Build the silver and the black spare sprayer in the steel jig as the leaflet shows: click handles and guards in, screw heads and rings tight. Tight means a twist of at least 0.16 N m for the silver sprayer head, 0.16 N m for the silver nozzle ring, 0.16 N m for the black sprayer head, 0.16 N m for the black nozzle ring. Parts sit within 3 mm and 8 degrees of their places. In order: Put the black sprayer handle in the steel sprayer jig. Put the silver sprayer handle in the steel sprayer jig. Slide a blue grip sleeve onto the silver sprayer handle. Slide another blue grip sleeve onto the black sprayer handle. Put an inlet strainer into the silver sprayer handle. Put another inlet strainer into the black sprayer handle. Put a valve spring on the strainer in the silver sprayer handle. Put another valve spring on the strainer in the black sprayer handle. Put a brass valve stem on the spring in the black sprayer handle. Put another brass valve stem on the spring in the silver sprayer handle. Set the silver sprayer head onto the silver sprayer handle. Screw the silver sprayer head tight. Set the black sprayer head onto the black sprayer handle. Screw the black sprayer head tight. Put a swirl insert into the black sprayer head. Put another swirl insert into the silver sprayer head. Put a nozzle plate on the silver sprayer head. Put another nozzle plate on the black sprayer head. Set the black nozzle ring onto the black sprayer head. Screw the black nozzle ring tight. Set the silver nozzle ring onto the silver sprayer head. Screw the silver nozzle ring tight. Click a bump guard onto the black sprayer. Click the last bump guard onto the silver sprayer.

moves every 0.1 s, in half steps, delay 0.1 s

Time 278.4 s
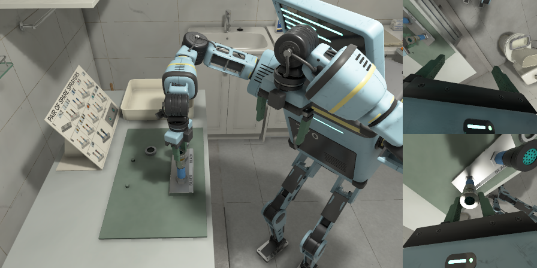C540 R480686443500600499551501586040e490619519 L545616395499600500566501425110e605598361

R497500503500614500500
R498500504501612501500e503492500
R498500504501612501500
R498500504501612501500
R500500503501612501500
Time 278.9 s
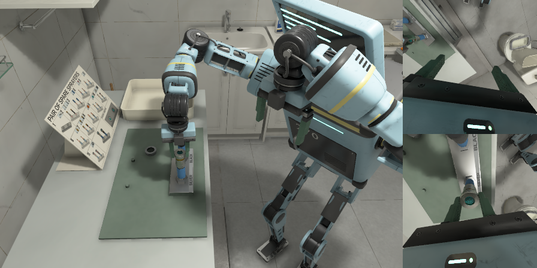C540 R479686443500600499600500509040e491617519 L545617395499600500566501425110e605598361

R500500503501612501500
R501500504501612501500e504488499
R501500504501612501500
R501500504501612501500
R503500503501612501500
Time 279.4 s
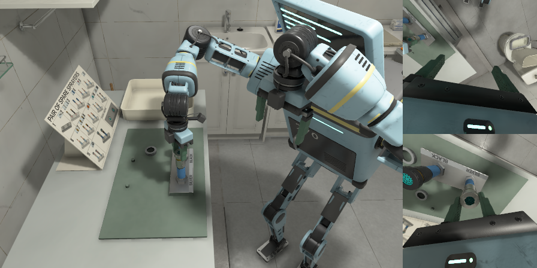C540 R479686443500600498550499413040e492613518 L545617395499600500566501425110e605598361

R503500503500612500500
R501498501500612500500
R501498501500612500500e507484493
R503498500500604500500
R503498500500566500500
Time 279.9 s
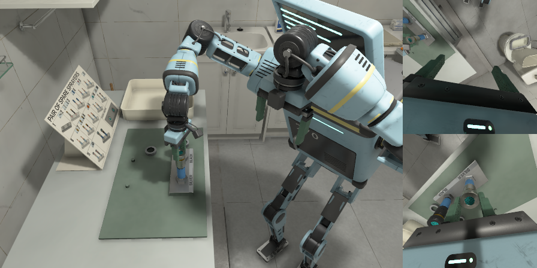C540 R479686444500600499451499413040e494608516 L545617395499600500566501425110e605598361

R501498499500524500500
hold
hold
R501498499500454500510
R501498499500408500507
